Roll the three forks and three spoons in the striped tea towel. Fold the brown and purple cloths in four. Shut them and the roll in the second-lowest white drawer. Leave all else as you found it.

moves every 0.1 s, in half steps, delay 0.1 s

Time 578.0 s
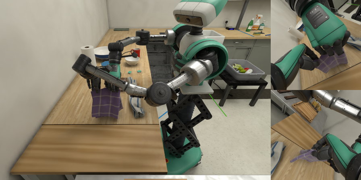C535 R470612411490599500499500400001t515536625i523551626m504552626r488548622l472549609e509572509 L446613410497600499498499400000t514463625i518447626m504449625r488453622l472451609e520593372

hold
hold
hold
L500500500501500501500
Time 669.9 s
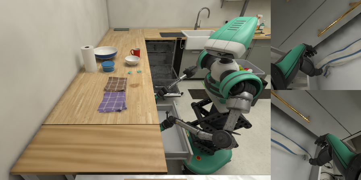C535 R532739521487599500401487502061t515509625i521584626m504585625r487585622l472587609e630675570 L532740436488599500599512498060t515491624i521416625m504416625r488415622l472413609e614670371

L500498500
hold
L499496499
hold
hold
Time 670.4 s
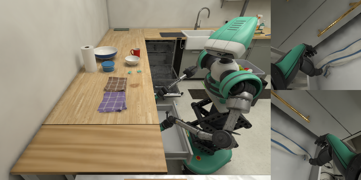C535 R532739522487599500401487502061t515509625i521584626m504585625r487585622l472587609e630675570 L532740436488599500599512498060t515491624i521416625m504416625r488415622l472413609e614670371

hold
R510482498t500503500i500497500m500496500r500496500l500497500 L510484501t500495500i500505500m500504500r500504500l500503500
R520464496500498497500t500508500i500492500m500490500r500491500l500491500 L520464502t500489500i500510500m500509500r500509500l500509500
R529440495t500511500i500489500m500488500r500488500l500489500 L530442503500498500500t500487500i500513500m500512500r500512500l500511500
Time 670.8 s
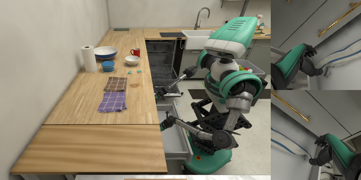C535 R533738521487599500401487502060t515509625i521584626m504584625r487584622l472586610e631674571 L532739436488599501599512498059t515490624i521417625m504416625r488416622l472414609e614670370

R535424491500500497500t500511500i500488500m500488500r500488500l500490500 L536426503t500489500i500512500m500512500r500512500l500511500
R536416490500500497500t500511500i500487500m500488500r500488500l500489500e504470531 L537418504500500497500t500491500i500511500m500512500r500512500l500511500
R533416487501498496500t500511500i500487500m500488500r500488500l500489500 L537416504498500496500t500491500i500511500m500511500r500512500l500511500
R532416486500500494500t500512500i500493500m500495500r500494500l500490500 L534414504498500496500t500491500i500504500m500505500r500506500l500505500e493470478
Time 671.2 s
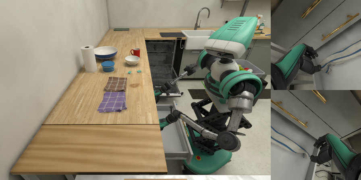C535 R540723520489599500401489501033t515522625i521570626m504569625r487569622l472573610e633669577 L539725436488599501599512499030t515476624i521432625m504431625r488430622l472428610e617666365

R530414485500500494500t500505499i500495499m500495499r500495500 L533414506500500494500t500497500i500504500m500505500r500505500l500505500e491470481
R530412482500500494500t500502499m500499499 L531414507500500494500t500497500i500502500e489474485
R529412480500500494500t500504499i500496499m500497500 L529412507500500494500t500499500i500501500m500501500
R522412479500500494500t500501500i500499500m500499500 L521412506500500494500t501490497i500504499m500502499
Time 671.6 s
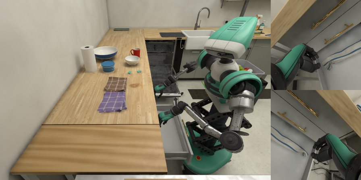C535 R546706516492600500400492501015t515531624i521561625m504561625r487561622l473563610e632665581 L546707437491600500600509499016t515470624i521438625m504439625r488439622l472436610e616660361

R513410480501500493500t500504499i500498500 L514412505500500494500t500499500i500499500m501500500
R505408477t501512496i500494498m500497499 L506410505500500494500t500493498i500504499m500502499
R499408477t500500501i500501500m499500500 L500408506t499503502i500499501m500500501
R496406478500498497500e438492476 L497406506500500497500t500497499i500502500m500501500e461478510
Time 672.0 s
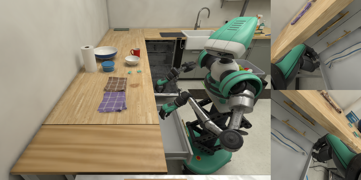C535 R550687512495600500400495502008t515536623i521558625m504560625r487560622l473563610e625664579 L549688438494600500600506499010t516465623i521440625m504440625r488439622l472437609e612656360

R496408478 L499408504t500503501i500499501m500499501
R495410476 L496410504500500497500
R491414478t500499500 L493414505
R475414480e428464469 L478414507500500500500
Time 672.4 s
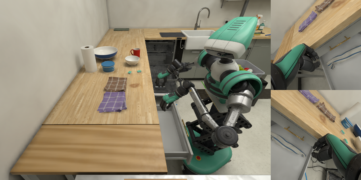C535 R549668507496600500400496501012t515534625i521560625m503560625r487560622l473563610e612662573 L549669439495600500600505499010t515465624i521440626m504440625r488439622l472437609e603652363

R461416480500500503500e429434486 L462416506500502503500
R445428482502500504500e437428491 L445428507499500504500
R434444486500500506500e450450481 L432444506500500506500
R424464488500500506500e462472473 L425462505500500506500
